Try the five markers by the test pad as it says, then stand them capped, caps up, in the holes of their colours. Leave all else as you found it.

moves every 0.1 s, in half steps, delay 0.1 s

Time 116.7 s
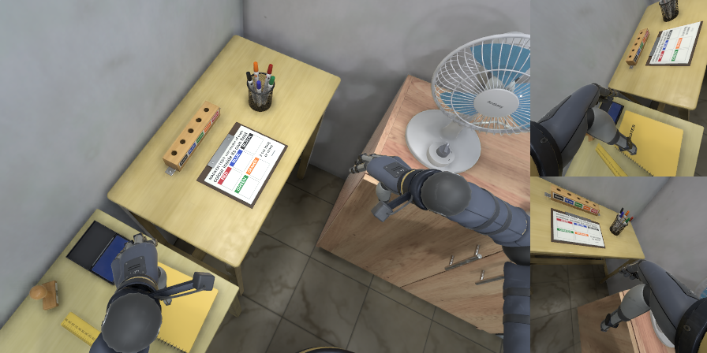C564 R566677324500600500463500593096t515488623i521606624m504606625r487607622l472604602e643670290 L455674281500600500537500407096t515512623i521394624m504394625r487393622l472396602e433669197

hold
Rm500498500
Ri498500500m500481499r500489501l500498501
Ri496500500m500456485r500458494l502476507
Ri495500500m502445462r502437467l506446496
Rm502460457r503451448l507440468
Ri498500500m502484470l505463455
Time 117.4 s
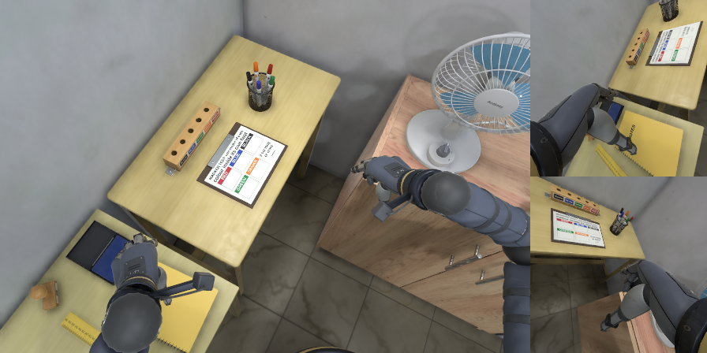C564 R566677324500600500463500593075t515488623i517605624m505552598r489549601l476561605e643670290 L455674281500600500537500407096t515512623i521394624m504394625r487393622l472396602e433669197

Rl501490466
Rm500499494l500500486
Rm500500495r500500495l500501494
Lt507496501i500497499m500499500
Lt537473501i501491496m500491499r500496499
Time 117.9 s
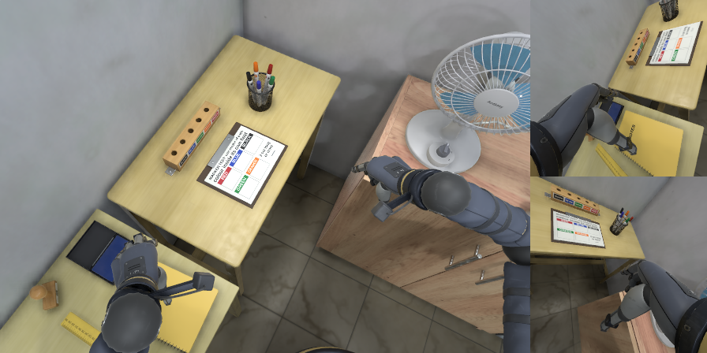C564 R566677324500600500463500593072t515488623i515605624m506544575r490540568l478539561e643670290 L455674281500600500537500407096t515512623i521394624m504394625r487393622l472396602e433669197

Lt557443487i503475486m500478495r498487495l497496497
Lt549419466i505470479m500462483r496472485l494491493
Lt509414453i504473478m500465479r496470480l490484486
Lt485440464l491484485
Li501495495l495493493
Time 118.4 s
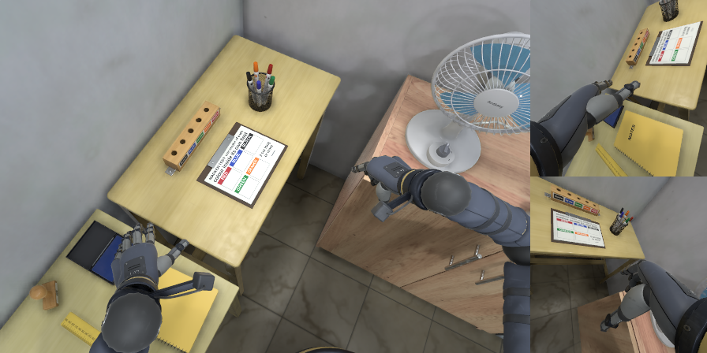C564 R566677324500600500463500593072t515488623i515606624m506544574r490540566l479539560e643670290 L455674281500600500538500407043t575416585i526363604m504352607r484362604l465385594e433669197

Li501499499m501499499l498497497
Lt496498500i499518509m501511509r500504503l499498497
Lt502502502i498541510m501536516r501523513l501508505
Lt504505503i497551501m500555510r503546512l504529510
Lt504505503i498536492m500549497r503547503l506544504
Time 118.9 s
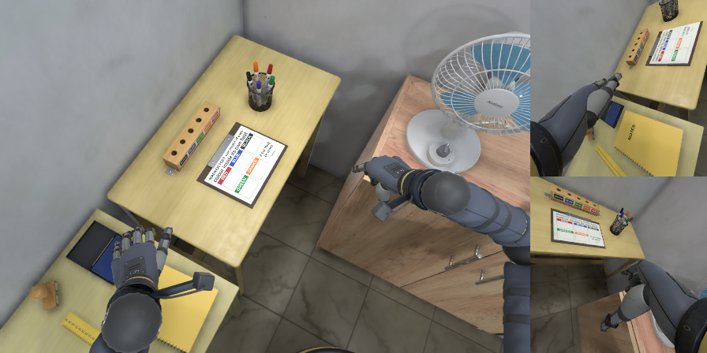C564 R566677324500600500463500593072t515488623i515606624m506544574r490540566l479539560e643670290 L455674281500600500537500407001t561400577i524393614m505375618r484374610l462387595e433669197

Lt503503501m500529492r502535494l505536495
Li500505497r501517495l502518493
Lt501501501i500502499m500504498r500508497
Lr500504498l501503497
R500496500 L500496500m500501500r500502498
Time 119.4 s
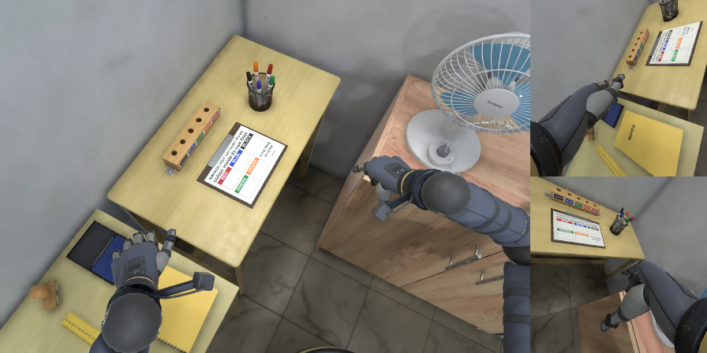C564 R566677324500600500463500593072t515488623i515606624m506544574r490540566l479539560e643670290 L455674281500600500537500407000t564404579i523420605m505415611r487420607l468429593e433669197

R500488500e500488500 L500488500e500488500
R500478500e500476500 L500476500e500476500
R499466498e502466499 L499466498e499466498
R501458498e498460501 L501458498e501462502
R500448500e496454501 L500448500e501454504
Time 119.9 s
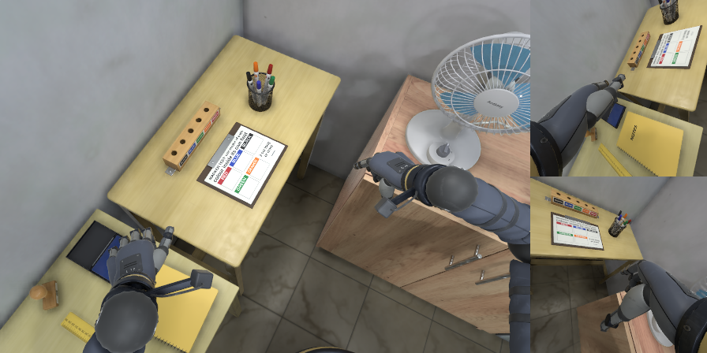C564 R566671324500600500463500593072t515488623i515606624m506544574r490540566l479539560e643666290 L455668281500600500537500407000t564404580i523420605m505416611r487422606l469431591e433664197

R500450500e498452501 L501450502e501452502
R500452500e500454500 L500454500e500454500
R500456500e500456500 L502456499e500456500
R500458500e500458500 L500456500e500458500
R500462500e502460499 L500460500e500460500
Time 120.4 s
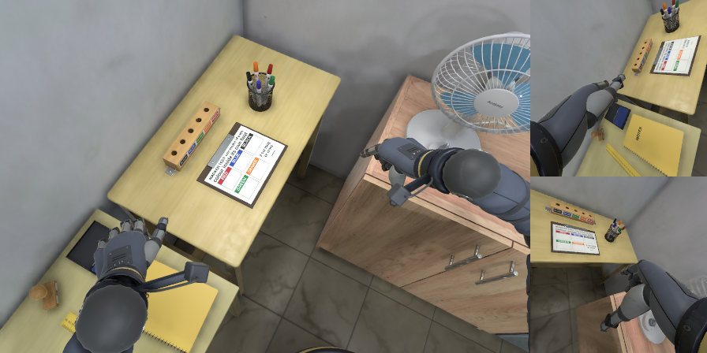C564 R566657324500600500463500593072t515488623i515606624m506544574r490540566l479539560e642653291 L455655281500600500537500407000t564404580i523420605m505416611r487422606l469431591e434652198

R502460499e502460499 L500460500e499460498
R502460499e500462500 L500462500e500462500
R500462500e500464500 L499462498e500464500
R500464500e500464500 L500464500e500464500
R500466500e500464500 L500466500e499464498
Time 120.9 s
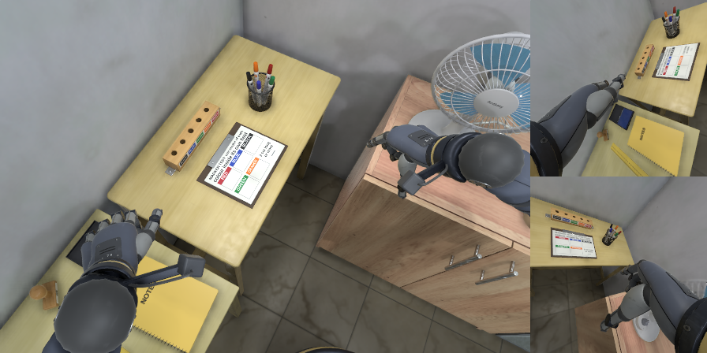C564 R566647324500600500463500593072t515488623i515606624m506544574r490540566l479539560e643643290 L455644281500600500537500407000t564404580i523420605m505416611r487422606l469431591e434641198

R500466500e500466500 L500466500e500466500
R500466500e500468500 L499466498e500468500
R500468500e500468500 L500468500e500468500
R500470500e500468500 L500470500e500468500
R500468500e500468500 L500466500e500466500
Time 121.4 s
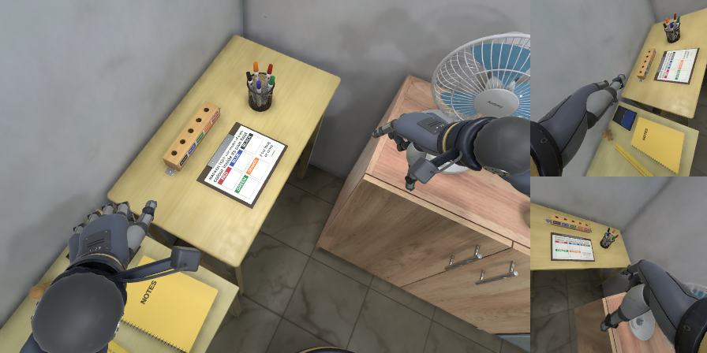C564 R566638324500600500463500593072t515488623i515606624m506544574r490540566l479539560e643634290 L455636281500600500537500407000t564404580i523420605m505416611r487422606l469431591e434632198

R500464500e500466500 L500464500e500466500
R499468498e500468500 L502468499e500468500
R499470498e500470500 L502472499e500470500
R500474500e502472499 L500474500e497470497
R500480500e504476499 L500480500e497474495
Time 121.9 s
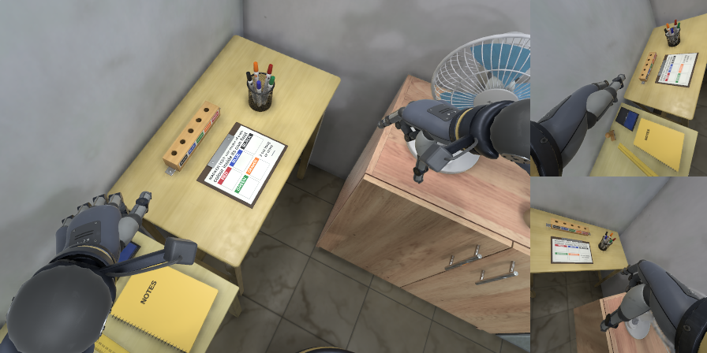C564 R566630324500600500463500593072t515488623i515606624m506544574r490540566l479539560e642625290 L455627281500600500537500407000t564404580i523420605m505416611r487422606l469431591e434623198

Re504488499 L499492498e499488496
hold
hold
hold
hold
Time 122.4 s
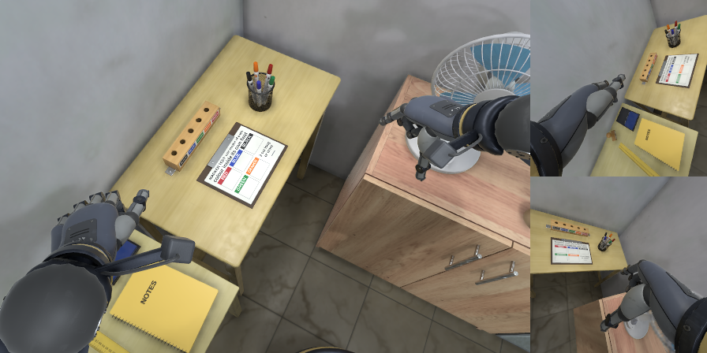C564 R566628324500600500463500593072t515488623i515606624m506544574r490540566l479539560e643622290 L455626281500600500538500407000t564404580i523420605m505416611r487422606l469431591e433620197

hold
R498500499
R493504496497498503500
R483510492493494506500
R476516488492490510500e504504499
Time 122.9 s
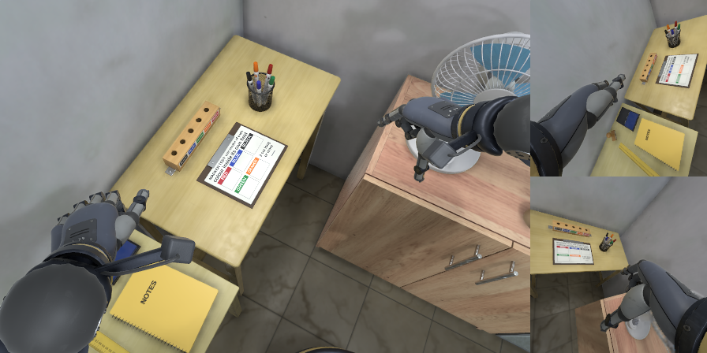C564 R564629323499600498461501592072t515488623i515606624m506544574r490540566l479539560e643622290 L455626281500600500537500407000t564404580i523420605m505416611r487422606l469431591e433620197

R469520484489488513500e506504498
R463522477484488517500e502510499
R455524471480486520500e498516501
R447526464477484523500e500518500
R443526457472484526500e498518501
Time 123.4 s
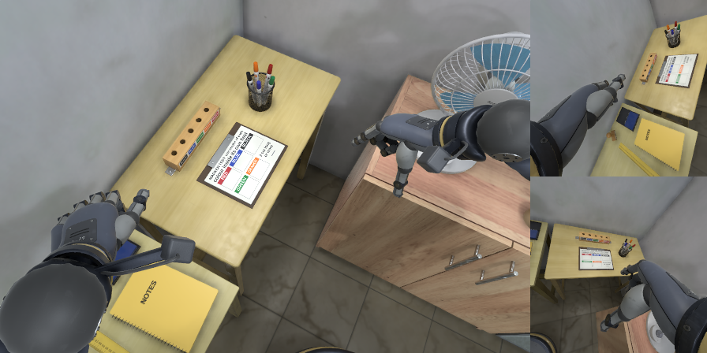C564 R554635317485598484450507586072t515488623i515606624m506544574r490540566l479539560e643625290 L455625281500600500537500407000t564404580i523420605m505416611r487422606l469431591e433621197

R441522449469484531500e499524498
R438516446464486535500e501524498
R437510442458488538500e501522498
R439504442453492541500e501532496
R440490446448496545500e501530496
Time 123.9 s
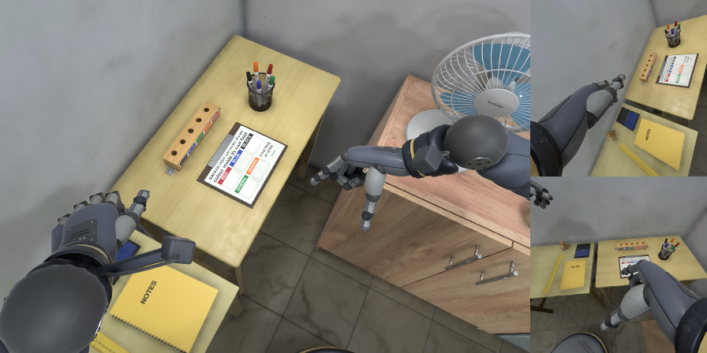C564 R536639301462578451436516575072t515488623i515606624m506544574r490540566l479539560e642630290 L455626280500600500538500407000t564404580i523420605m505416611r487422606l469431591e433621197

R443480451442500547500e503528495
R448472462438506546500e502534493
R455464479431512545500e502532493
R462460498425518545500e504536491
R474460517416522543500e505540488
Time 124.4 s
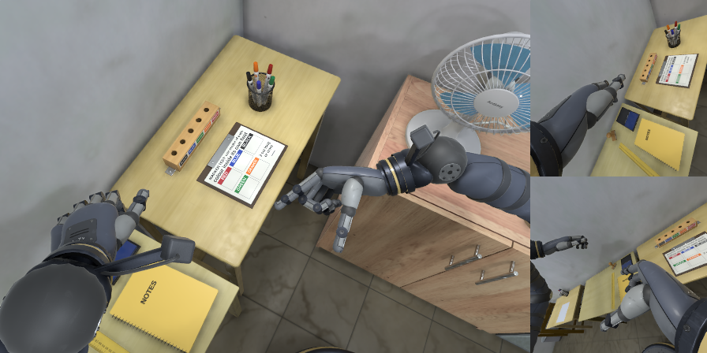C564 R521629290437519425430528566072t515488623i515606624m506544574r490540566l479539560e642638289 L455626281500600500538500407000t564404580i523420605m505416611r487422606l469431591e433620197

R485460535409526541500e507536488
R497464552405528538500e510538485
R509470564399528533500e512536484
R518476574386526530500e510532485
R521484577371524530500
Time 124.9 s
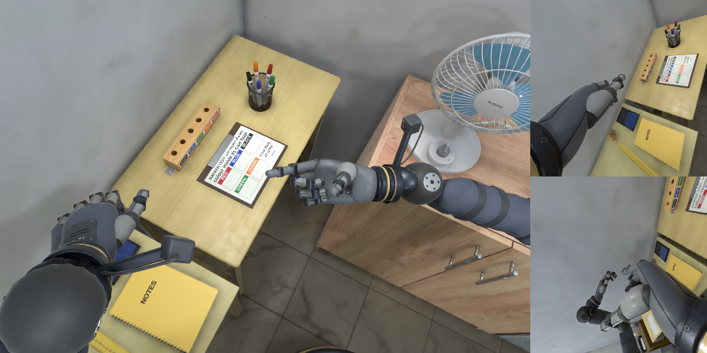C564 R519617304429440463430556545072t515488623i515606624m506544574r490540566l479539560e644648285 L455626281500600500537500407000t564404580i523420605m505416611r487422606l469431591e433620197

R520498573366520532500
R517512557370514533500
R514522544378510531500e493516496
R512534530384510531500e492508500
R513546517388512530500e494508500
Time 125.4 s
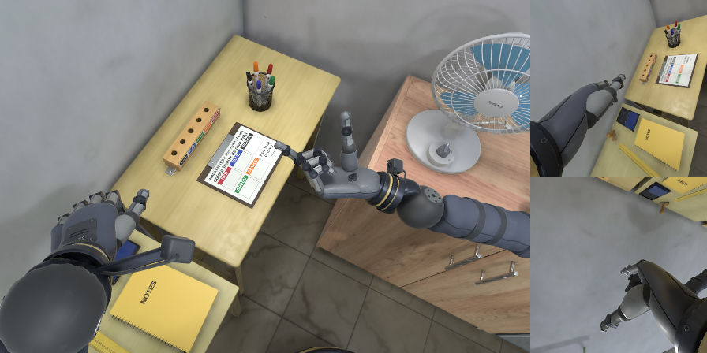C564 R525619324450436558416552484072t515488623i515606624m506544574r490540566l479539560e644654283 L455625281500600500537500407000t564404580i523420605m505416611r487422606l469431591e433620197

R513558503390512529500e491512498
R512564491394512528500e491512498
R511568480398514527500e491512498
R513570470401518524500e491510498
R513570457404520521500e491510498
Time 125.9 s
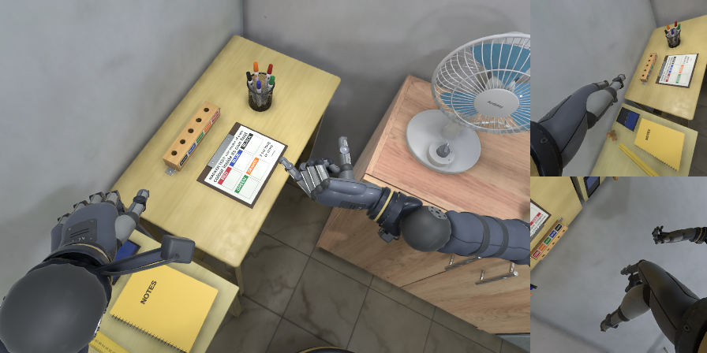C564 R529638324468507594405500468072t515488623i515606624m506544574r490540566l479539560e642657283 L455625281500600500537500407000t564404580i523420605m505416611r487422606l469431591e433620197

R515566448411522517500e491510498
R518562443417522514500e491508498
R519556439422524510500e494506500
R520550437427526507500e489510499
R522544436433526505500e491508498
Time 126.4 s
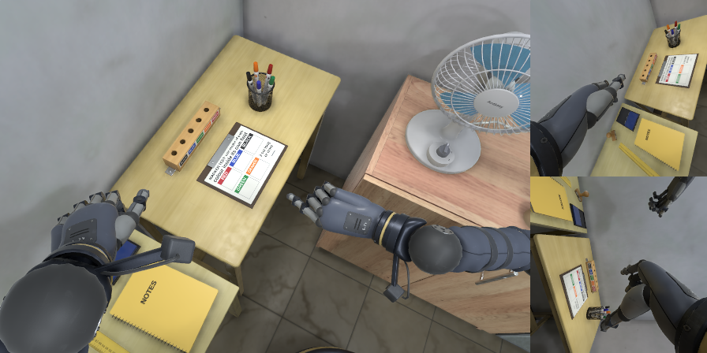C564 R534658308481571568404473501072t515488623i515606624m506544574r490540566l479539560e640659282 L455625281500600500537500407000t564404580i523420605m505416611r487422606l469431591e433620197

R525540438440526501500e494506500
R526534441446524498500e494506500
R525528446452524498500e493506498
R522524451460522496500e494504500
R521520455465520495500e494504500
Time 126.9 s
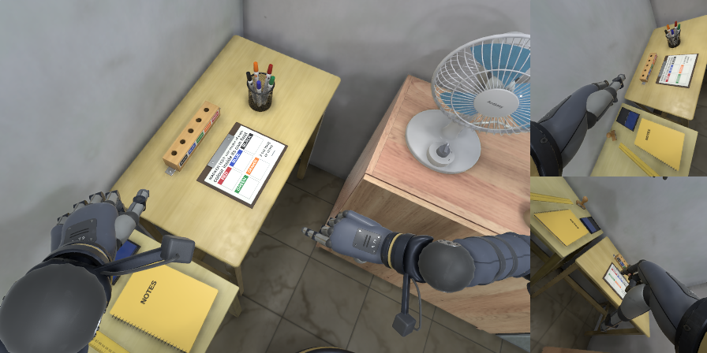C564 R541668291491596528409481536072t515488623i515606624m506544574r490540566l479539560e639662281 L455625281500600500537500407000t564404580i523420605m505416611r487422606l469431591e433620197

R521516461469518494500e494504500
R520512466474518495500e496502499
R518508473480514495500
R515506477484510496500
R510506483488508495500
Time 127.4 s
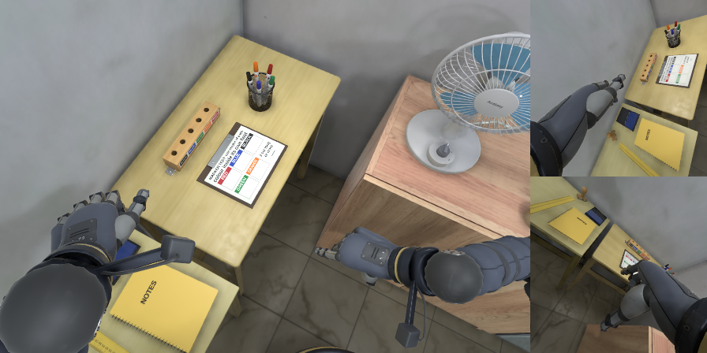C564 R546672281498600505415496552072t515488623i515606624m506544574r490540566l479539560e638663281 L455625281500600500537500407000t564404580i523420605m505416611r487422606l469431591e433620197

R506504490493506498500
R503502495
hold
R500500500499500498500
hold
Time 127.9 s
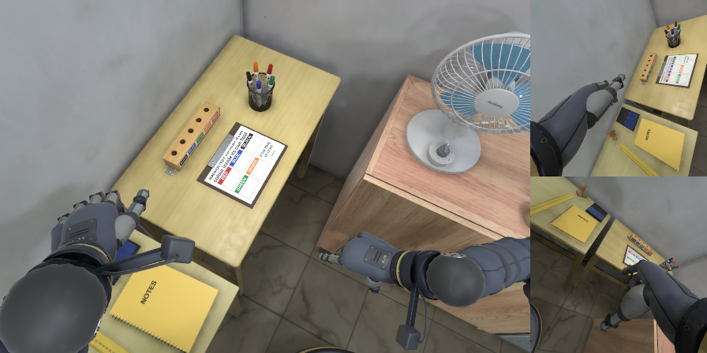C564 R548673279500600500417500555072t515488623i515606624m506544574r490540566l479539560e637663281 L455625281500600500537500407000t564404580i523420605m505416611r487422606l469431591e433620197

hold
Re497510497
Re481536482
Re468558471
Re460562465
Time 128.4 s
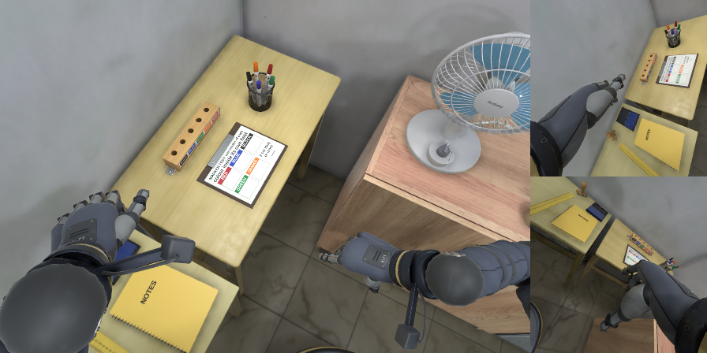C564 R548673279500600500417500555072t515488623i515606624m506544574r490540566l479539560e635666279 L455625281500600500537500407000t564404580i523420605m505416611r487422606l469431591e433620197

Re455560462
Re457552464
hold
hold
Re497504497
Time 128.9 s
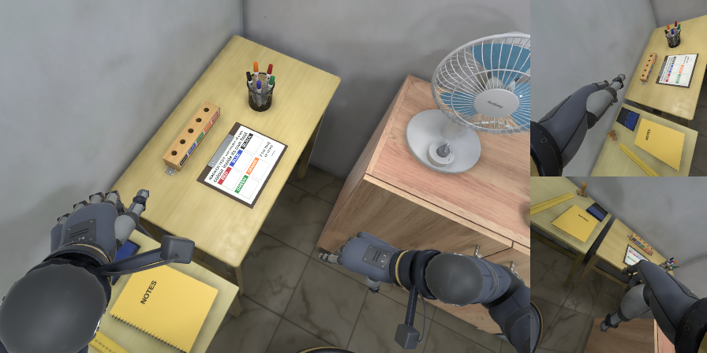C564 R548673279500600500417500555072t515488623i515606624m506544574r490540566l479539560e626680271 L455625281500600500538500407000t564404580i523420605m505416611r487422606l469431591e433620197

hold
hold
L500500500 B502500499
B510500492
B523500480
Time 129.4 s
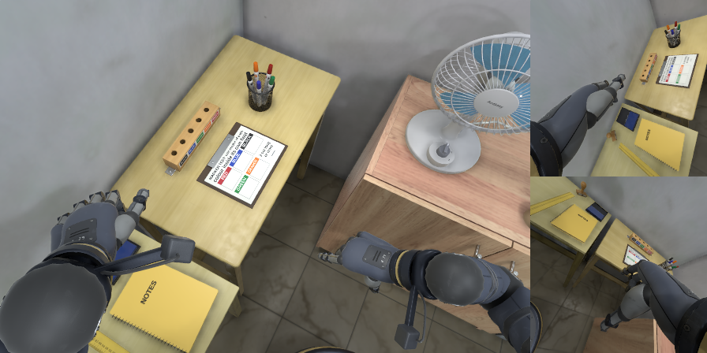C564 R548673279500600500417500556072t515488623i515606624m506544574r490540566l479539560e625680271 L455625281500600500537500407000t564404580i523420605m505416611r487422606l469431591e433620197

R502502506 L500502508 B537499466
B549498456
L501504512 B557497451
B560497449
B559497450
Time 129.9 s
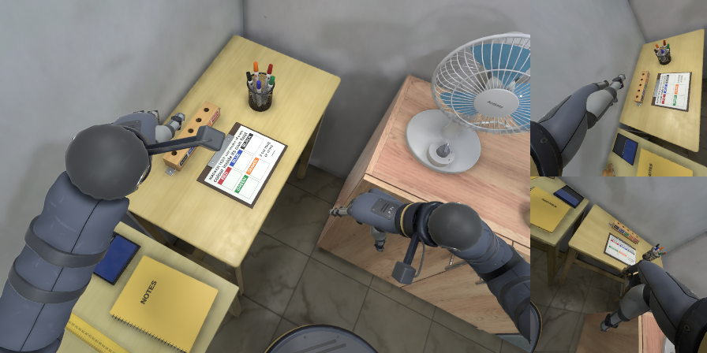C564 R556673304500600500426500567072t515488623i515606624m506544574r490540566l479539560e630680283 L464626320500600500523500403000t564404580i523420605m505416611r487422606l469431591e431620235

B555498454
B547498460
L501498496 B536499469
B522499481
R498496492 L497496490 B508500495
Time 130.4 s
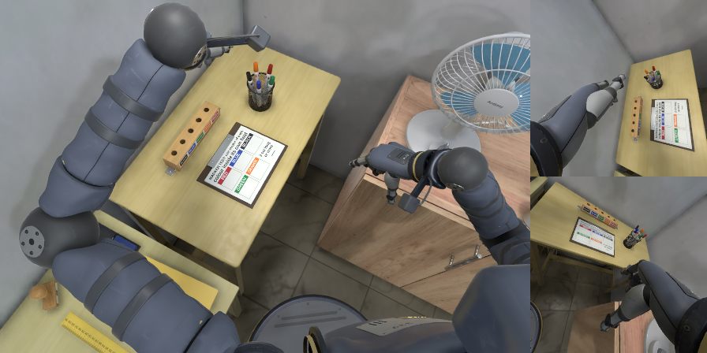C564 R568673329500600499437501577072t515488623i515606624m506544574r490540566l479539560e639680297 L480626359500600499509499400000t564404580i523420605m505416611r487422606l469431591e434620282

B501500507
L497496490 B501500521
B504500534
L497504505 B506500545
R497502503 B507500554
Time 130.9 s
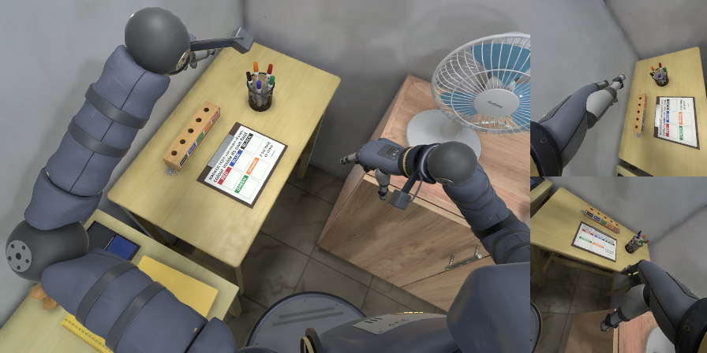C564 R560673331500600500432500573072t515488623i515606624m506544574r490540566l479539560e635680304 L471625354500600500515500401000t564404580i523420605m505416611r487422606l469431591e431620280

L497498497 B508500563
B508500570
L497498497 B509500575
R498500501 B509500577
B510500578
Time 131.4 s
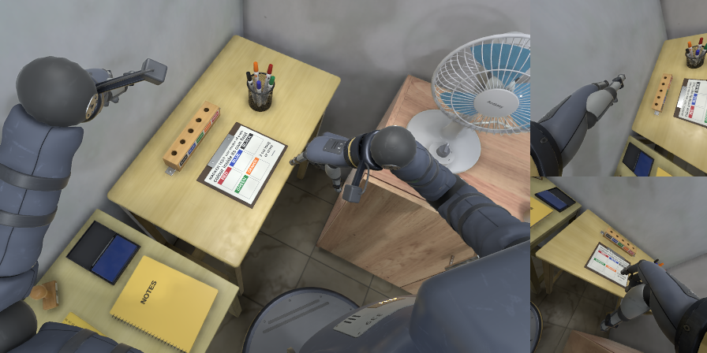C564 R533673332500600500416500554072t515488623i515606624m506544574r490540566l479539560e613680324 L439625332500600500539500408000t564404580i523420605m505416611r487422606l469431591e421620252

B509500577
B509500574
B508500568
B508500560
R502500501 L502500501 B506500551
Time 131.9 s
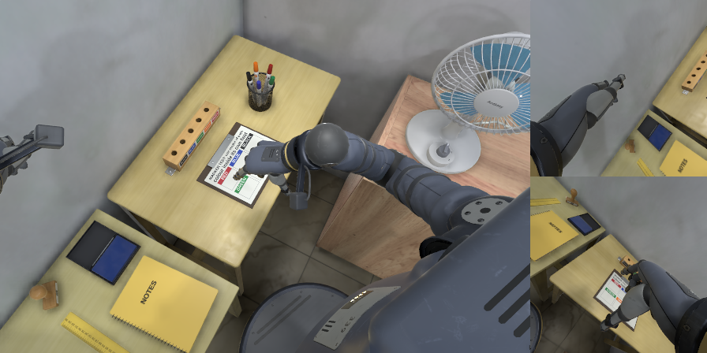C564 R503673326501600500404500529072t515488623i515606624m506544574r490540566l479539560e582680339 L414625301500600500562500422000t564404580i523420605m505416611r487422606l469431591e417620218

B505500540
L502500501 B503500527
L503498503 B502500514
R503500503 L503500505
hold
